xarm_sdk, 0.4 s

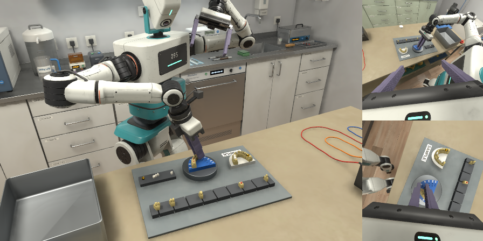R 418 -255 66, 15 32 -94, 91 -42 0, 14. L 280 57 347, 20 -71 -68, -79 -53 31, 128. Camera 812 -907 594, -51 72 -46, 83 56 -4
right.set_servo_cartesian([417.6, -255.5, 66.2, -180.0, -20.4, 65.1])
right.set_gripper_position(94)
left.set_servo_cartesian([279.9, 57.1, 346.9, 155.3, -41.7, -39.4])
left.set_gripper_position(850)

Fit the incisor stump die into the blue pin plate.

right.set_servo_cartesian([417.7, -255.4, 62.3, -180.1, -20.5, 65.7])
right.set_gripper_position(187)
left.set_servo_cartesian([280.0, 57.1, 346.9, 155.3, -41.7, -39.3])
